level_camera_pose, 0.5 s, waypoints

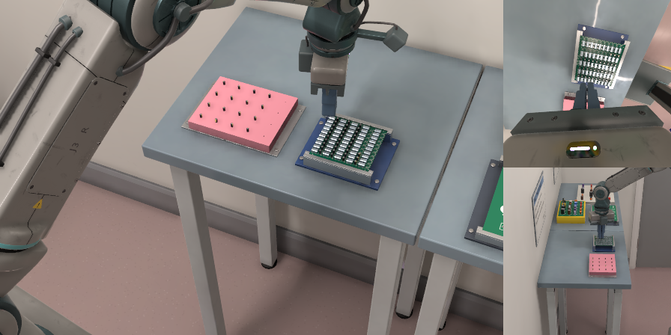R 75 775 787, 0 100 0, -17 0 -99, 3. Camera 1651, -4 76 65, 100 5 0
R519694447500600500483500401003

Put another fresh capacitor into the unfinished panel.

R528694438500600500571500429000
